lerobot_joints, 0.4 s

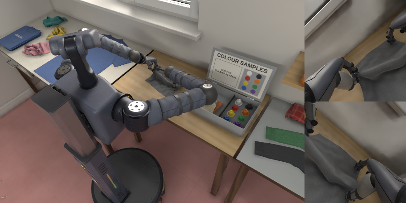R joints 81 32 -101 101 40 -66 83, 578 -84 22, 2 2 -100, 100 3 2, 77, tips 15 1 125, 24 93 126, 6 94 125, -10 40 66, -21 39 60. L joints 96 37 -117 108 41 -54 89, 578 117 54, 9 -3 -100, -99 11 -9, 0, tips 17 -43 122, 23 -57 125, 7 -56 124, -10 -43 56, -22 -42 51. Torso joints 601. Base. Camera -259 -649 1006, 47 47 -75, 61 -79 -11
{"right_j1.pos": 81.1, "right_j2.pos": 32.0, "right_j3.pos": -101.2, "right_j4.pos": 101.3, "right_j5.pos": 40.3, "right_j6.pos": -65.8, "right_j7.pos": 83.4, "right_grip.pos": 81, "right_thumb_x.pos": 15.3, "right_thumb_y.pos": 1.1, "right_thumb_z.pos": 125.3, "right_index_x.pos": 23.6, "right_index_y.pos": 93.0, "right_index_z.pos": 125.8, "right_middle_x.pos": 6.3, "right_middle_y.pos": 94.0, "right_middle_z.pos": 125.3, "right_ring_x.pos": -9.9, "right_ring_y.pos": 40.1, "right_ring_z.pos": 65.9, "right_little_x.pos": -21.4, "right_little_y.pos": 38.9, "right_little_z.pos": 59.5, "left_j1.pos": 96.5, "left_j2.pos": 37.0, "left_j3.pos": -117.0, "left_j4.pos": 107.9, "left_j5.pos": 40.9, "left_j6.pos": -54.5, "left_j7.pos": 88.6, "left_grip.pos": 0, "left_thumb_x.pos": 16.8, "left_thumb_y.pos": -43.4, "left_thumb_z.pos": 122.4, "left_index_x.pos": 23.1, "left_index_y.pos": -57.3, "left_index_z.pos": 124.6, "left_middle_x.pos": 7.1, "left_middle_y.pos": -55.7, "left_middle_z.pos": 124.2, "left_ring_x.pos": -10.1, "left_ring_y.pos": -43.2, "left_ring_z.pos": 56.1, "left_little_x.pos": -21.9, "left_little_y.pos": -41.6, "left_little_z.pos": 51.2, "t1.pos": 601.2, "forward.pos": 0.0, "left.pos": 0.0, "turn_left.pos": 0.0}

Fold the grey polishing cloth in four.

{"right_j1.pos": 80.9, "right_j2.pos": 32.3, "right_j3.pos": -101.1, "right_j4.pos": 102.5, "right_j5.pos": 39.9, "right_j6.pos": -66.5, "right_j7.pos": 84.0, "right_grip.pos": 70, "right_thumb_x.pos": 15.3, "right_thumb_y.pos": 5.2, "right_thumb_z.pos": 124.7, "right_index_x.pos": 23.5, "right_index_y.pos": 87.8, "right_index_z.pos": 125.8, "right_middle_x.pos": 6.3, "right_middle_y.pos": 85.8, "right_middle_z.pos": 125.3, "right_ring_x.pos": -10.0, "right_ring_y.pos": 40.2, "right_ring_z.pos": 66.4, "right_little_x.pos": -21.2, "right_little_y.pos": 39.0, "right_little_z.pos": 60.1, "left_j1.pos": 96.5, "left_j2.pos": 37.0, "left_j3.pos": -117.0, "left_j4.pos": 107.9, "left_j5.pos": 40.9, "left_j6.pos": -54.5, "left_j7.pos": 88.6, "left_grip.pos": 0, "left_thumb_x.pos": 18.6, "left_thumb_y.pos": -64.8, "left_thumb_z.pos": 112.2, "left_index_x.pos": 21.7, "left_index_y.pos": -45.9, "left_index_z.pos": 120.4, "left_middle_x.pos": 5.7, "left_middle_y.pos": -45.0, "left_middle_z.pos": 118.9, "left_ring_x.pos": -10.2, "left_ring_y.pos": -43.5, "left_ring_z.pos": 55.9, "left_little_x.pos": -21.3, "left_little_y.pos": -40.8, "left_little_z.pos": 51.4, "t1.pos": 601.2, "forward.pos": 0.0, "left.pos": 0.0, "turn_left.pos": 0.0}
